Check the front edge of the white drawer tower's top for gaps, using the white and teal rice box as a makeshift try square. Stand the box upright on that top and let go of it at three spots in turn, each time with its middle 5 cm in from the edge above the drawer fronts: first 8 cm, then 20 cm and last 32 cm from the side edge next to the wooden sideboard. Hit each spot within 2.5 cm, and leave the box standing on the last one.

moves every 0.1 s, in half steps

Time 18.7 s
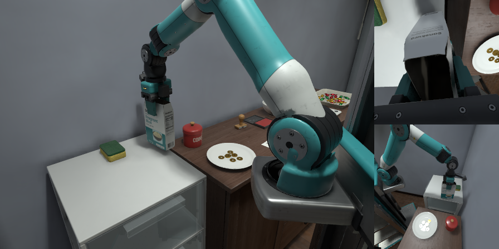C525 R474583444500600500567500574048e518493395

R515488462500462500500
R518496458500462500500
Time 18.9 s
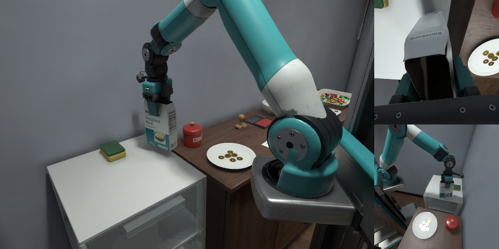C525 R475582440500600500556500583048e520491392

R518496456500462500500
R518498458498464500500
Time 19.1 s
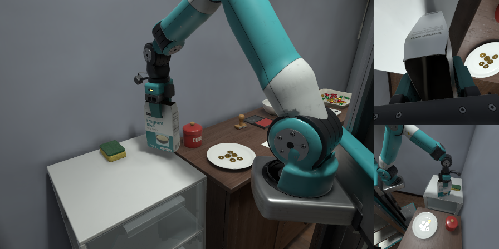C525 R477582435500600500543500590048e522488389

R518500458498462500500
R518500458500462500500
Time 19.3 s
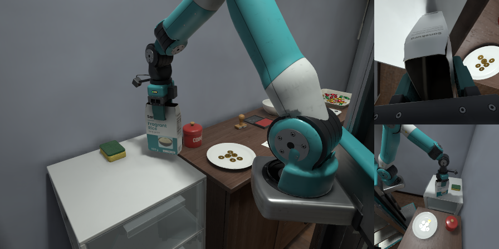C525 R479582431500600500530500595048e523486386

R516498458500462500500
R518498456500462500500
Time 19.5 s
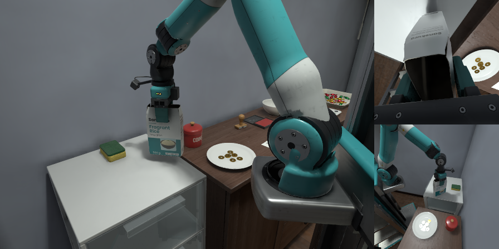C525 R481582426500600500516500599048e525484383

R518500458500464500500
R518500458500462500500
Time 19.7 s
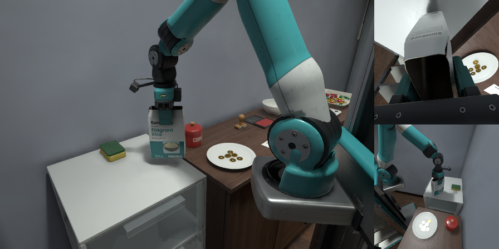C525 R483582421500600500502500600048e527482381

R516498458500462500500
R518498458500464498500
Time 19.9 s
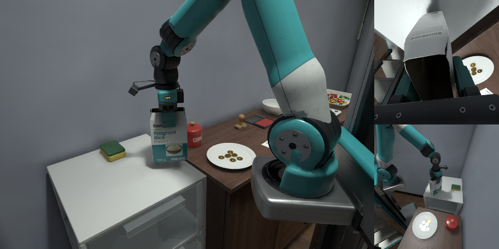C525 R485582416500600500487500599048e528481378

R518500458500464498500
R518500458498462500500
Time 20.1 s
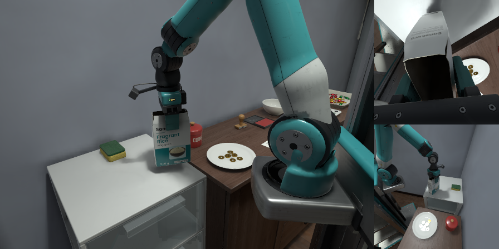C525 R487582412500600500473500596048e530480375

R518498458498462500500
R517502460500462500500
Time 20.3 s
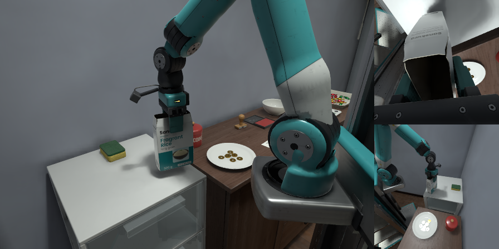C525 R489582407500600500460500591048e532478372

R515508460500462500500
R515518466500468500500
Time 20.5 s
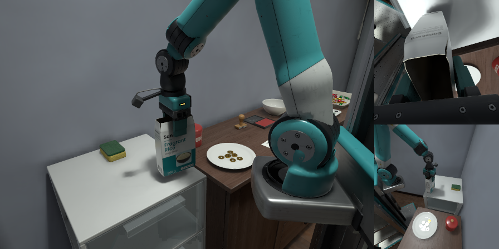C525 R490583403500600500447500585048e533477370

R512530473500474500500
R506532485500484500500
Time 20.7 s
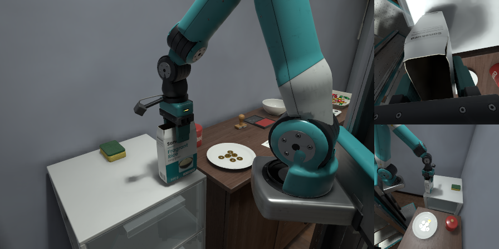C525 R491587401500600500440500580048e533477370

R503524494
R500514498
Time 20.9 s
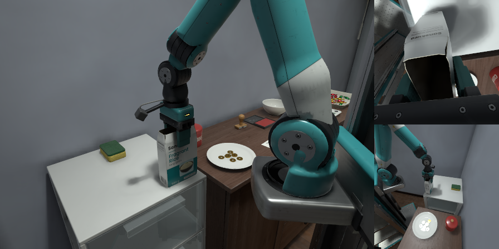C525 R491589401500600500439500579048e531478371

R500504500
hold
hold
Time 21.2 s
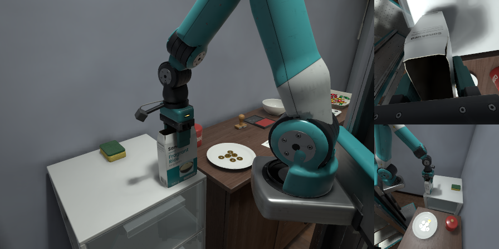C525 R491589400500600500439500579048e531478371

R500500500500500500540
R500500500500500500540
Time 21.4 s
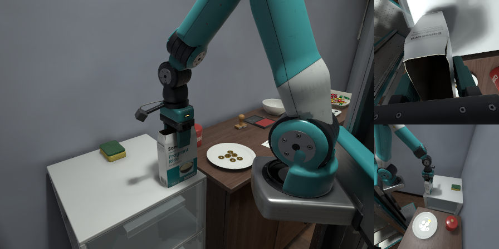C525 R491589400500600500439500579060e531478371

R500500500500500500534
hold
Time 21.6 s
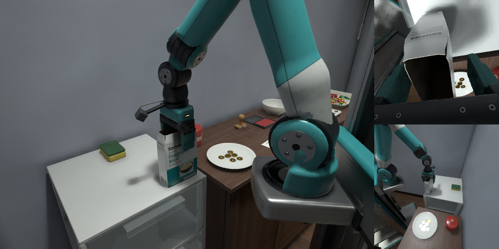C525 R491589400500600500439500579089e531478371

hold
hold
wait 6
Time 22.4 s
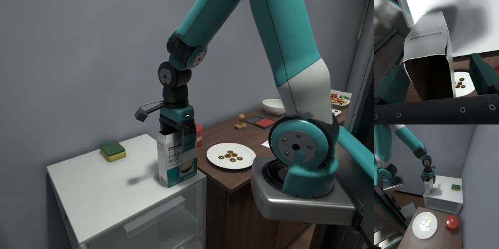C525 R491589400500600500439500579094e531478371

R500500500500500500460
hold
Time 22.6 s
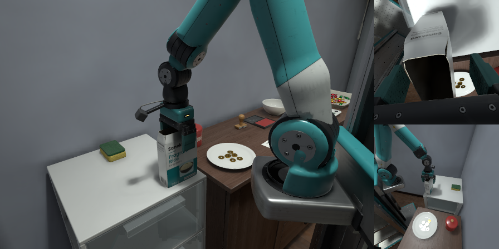C525 R491589400500600500439500579084e531478371

hold
hold
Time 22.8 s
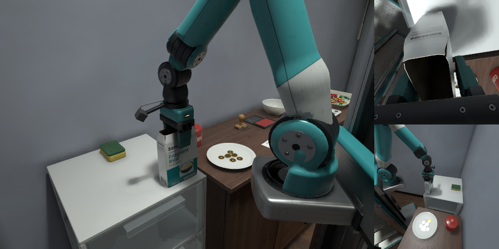C525 R491589400500600500439500579054e531478371

hold
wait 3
R500500500500500500496
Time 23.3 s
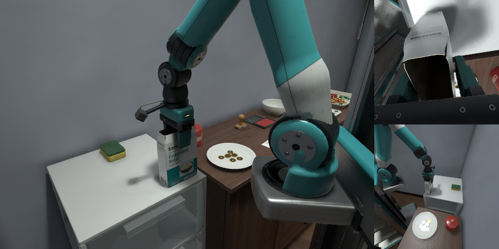C525 R491589400500600500439500579054e531478371

hold
R500500500500500500496
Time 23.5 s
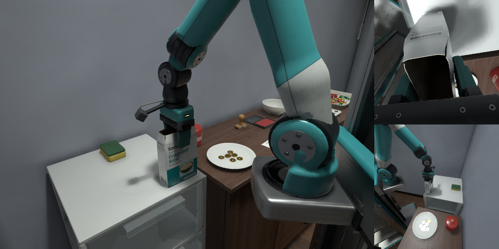C525 R491589401500600500439500579050e531478371

hold
R500500500500500500496
hold
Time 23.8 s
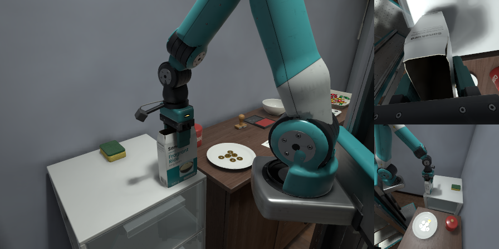C525 R491589401500600500439500579048e531478371

R500492498
R498476498
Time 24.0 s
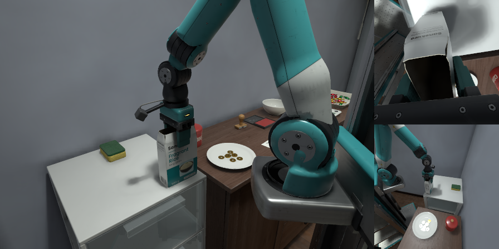C525 R491588400500600500439500579048e531478371

R483466488
R461466471
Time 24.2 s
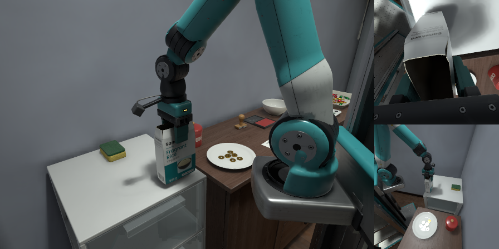C525 R489584399500600500439500579048e533477369

R443474456
R428486446
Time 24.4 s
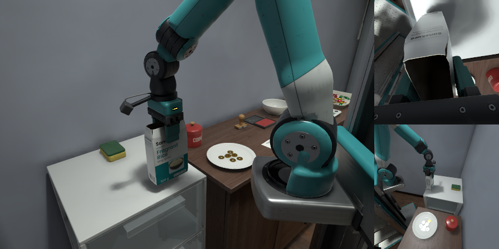C525 R482582393500600500439500579048e532477367

R423500442
R429510444
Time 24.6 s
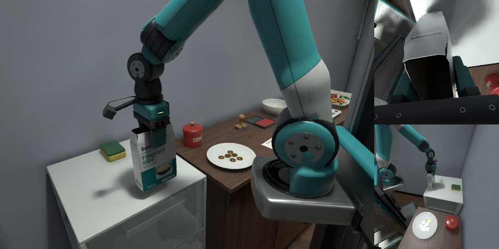C525 R474582387500600500439500579048e527478365

R445522457
R467534474
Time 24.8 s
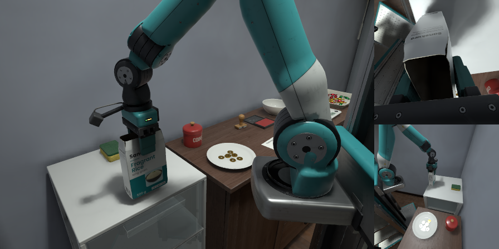C525 R469585383500600500439500579048e522480364

R485534488
R496522497
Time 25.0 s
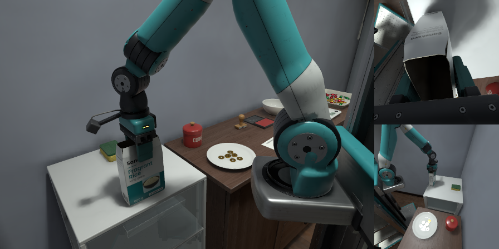C525 R467589382500600500439500579048e519482365

R500512500
hold
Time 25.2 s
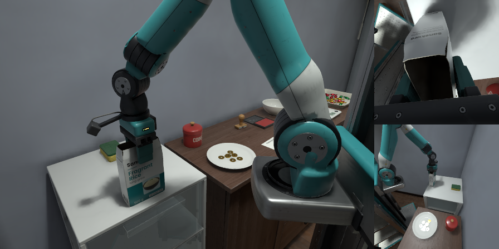C525 R467589382500600500439500579048e518482365

hold
hold
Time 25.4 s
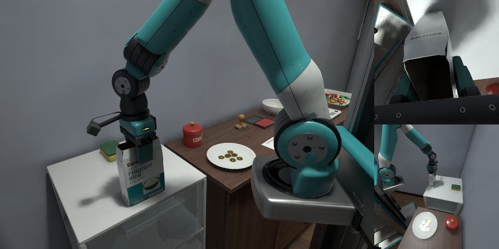C525 R467589382500600500439500579048e518482365

R500502500500500500540
R500502500500500500540
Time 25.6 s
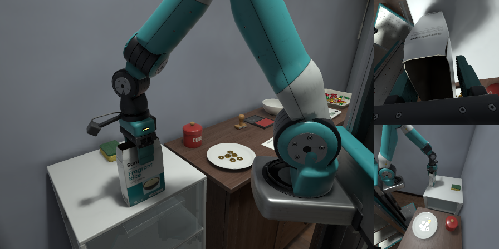C525 R467590382500600500439500579068e518482365

R502500500500500500536
hold
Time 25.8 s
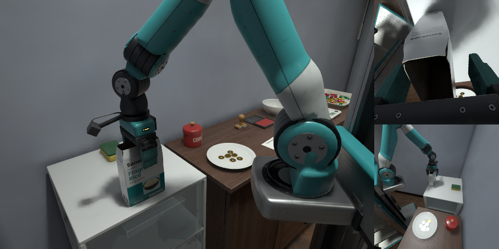C525 R468590382500600500439500579094e518482365

R500500500
hold
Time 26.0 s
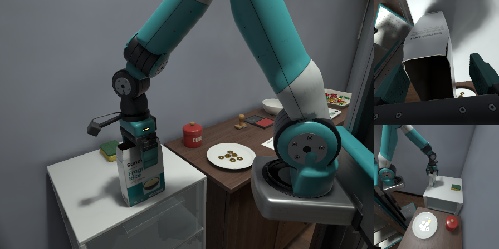C525 R468590382500600500439500579094e518482365

R500500500
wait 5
R500500500500500500460
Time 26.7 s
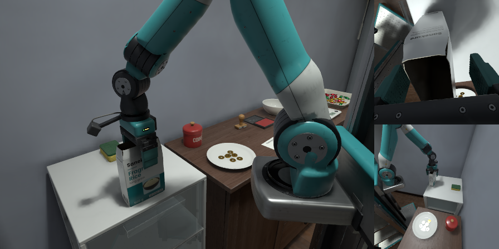C525 R468590382500600500439500579094e518482365

hold
hold
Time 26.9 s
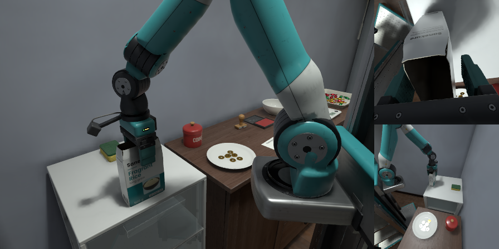C525 R468590382500600500439500579060e518482365

hold
hold
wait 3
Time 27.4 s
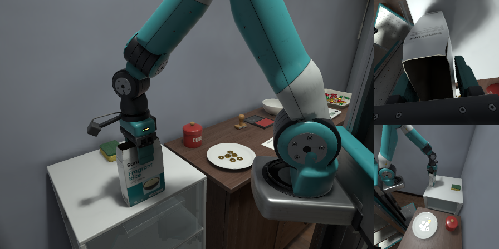C525 R468590382500600500439500579054e518482365

R500500500500500500496
hold
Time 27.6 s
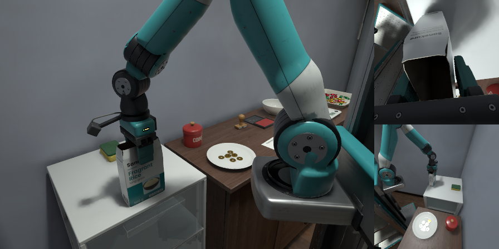C525 R468590382500600500439500579050e518482365

R500500500500500500496
hold
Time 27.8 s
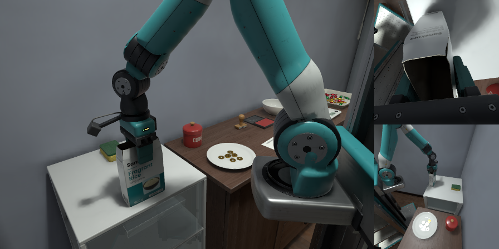C525 R468590382500600500439500579048e518482365

R500500500500500500496
hold
R500490498
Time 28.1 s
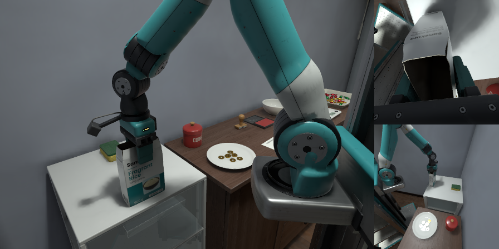C525 R468590382500600500439500579048e518482365

R498476498
R483466488
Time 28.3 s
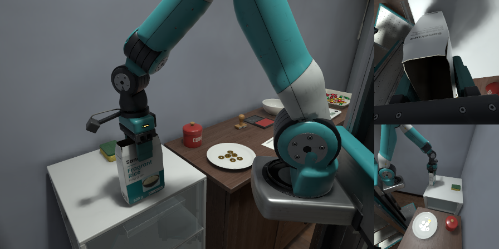C525 R467586382500600500439500579048e519481365

R461464473
R441474456
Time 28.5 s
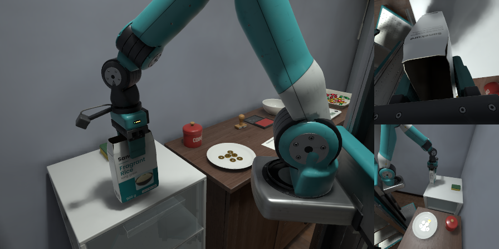C525 R462583378500600500439500579048e519481363

R429488444
R427502442
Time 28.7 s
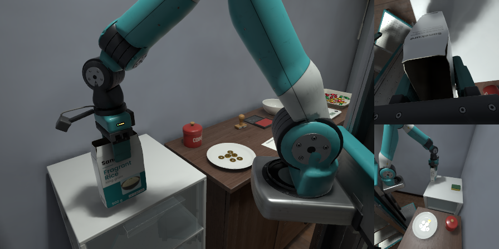C525 R454582372500600500439500579048e515483361

R428510446
R445522459
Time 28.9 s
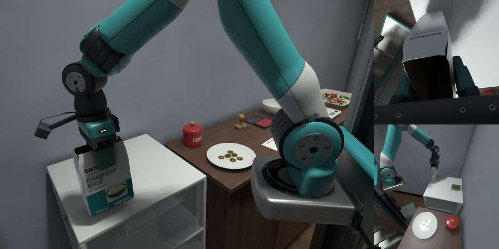C525 R447584366500600500439500579048e510486359

R467532474
R487532488
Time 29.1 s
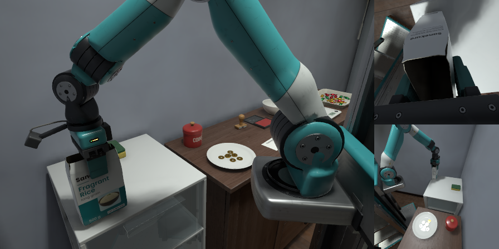C525 R444587364500600500439500579048e506489358

R496522497
R500512500
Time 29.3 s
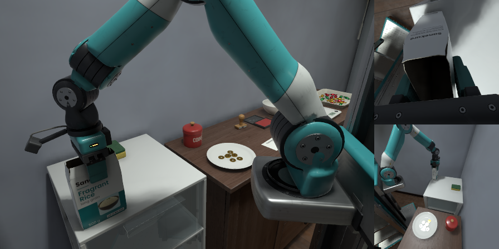C525 R444590364500600500439500579048e504490358

hold
hold
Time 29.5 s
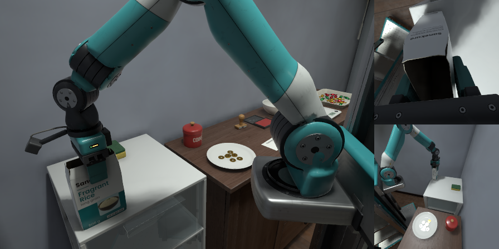C525 R444590364500600500439500579048e504490358

hold
hold
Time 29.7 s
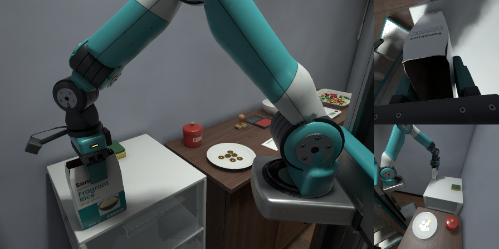C525 R444590364500600500439500579048e504490358

hold
R500502500500500500540
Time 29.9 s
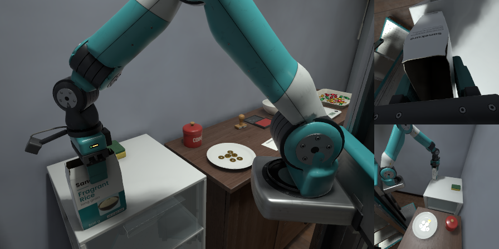C525 R444590364500600500439500579049e504490358

R500502500500500500540
R500500500500500500534
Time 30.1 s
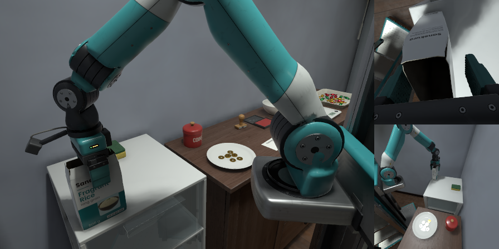C525 R444590364500600500439500579087e504490358

hold
hold
hold
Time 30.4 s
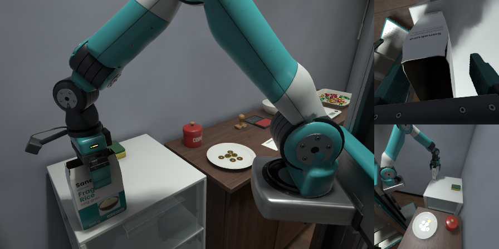C525 R444590364500600500439500579094e504490358

R500494500
R500480500
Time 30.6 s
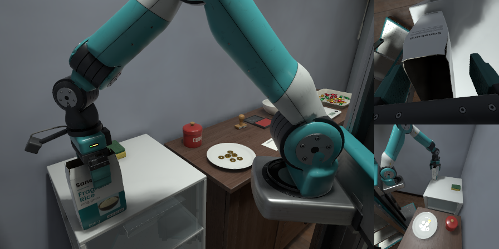C525 R444589364500600500439500579094e504490358

R500462500
R502444500
